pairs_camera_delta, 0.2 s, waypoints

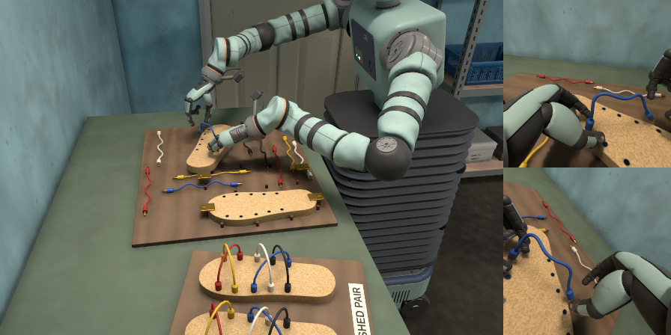R -146 -130 1182, 2 90 43, -89 22 -41, 16, tips 13 19 105, 13 59 105, 6 37 62. L -91 -59 1120, -46 25 85, 77 -36 53, 15, tips 13 -20 105, 13 -58 105, 5 -37 63. Base. Camera 632, 0 -83 -56

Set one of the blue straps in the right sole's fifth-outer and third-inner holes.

R: position x=+2 y=+12 z=+2 rotation rx=+3.5 ry=-1.8 rz=+1.3 thumb thumb_x=+0 thumb_y=+0 thumb_z=+0 index index_x=+0 index_y=+0 index_z=+0 middle middle_x=+0 middle_y=+0 middle_z=+0 | L: position x=+0 y=+1 z=-2 rotation rx=-1.0 ry=+0.8 rz=-0.7 grip=-1 thumb thumb_x=+0 thumb_y=-1 thumb_z=+0 index index_x=+0 index_y=+0 index_z=+0 middle middle_x=+0 middle_y=+0 middle_z=+0 | base forward=+0 left=+0 turn_left=+0.0
